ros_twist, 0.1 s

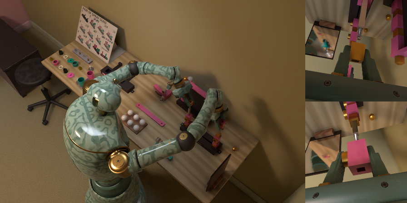R 654 -200 289, 15 -34 -93, 92 39 1, 40. L 574 4 287, 26 -61 -75, 92 39 0, 22. Base. Camera 26 -815 1641, 21 55 -81, 92 -40 -3

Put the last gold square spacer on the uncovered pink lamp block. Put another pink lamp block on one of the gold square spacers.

right_twist: {linear: {x: -0.002, y: -0.002, z: -0.015}, angular: {x: -0.03, y: 0.04, z: -0.02}}
right_gripper: {position: 0.037}
left_twist: {linear: {x: 0.003, y: -0.001, z: -0.013}, angular: {x: 0.00, y: 0.00, z: 0.00}}
left_gripper: {position: 0.019}
cmd_vel: {linear: {x: 0.000, y: 0.000}, angular: {z: 0.00}}
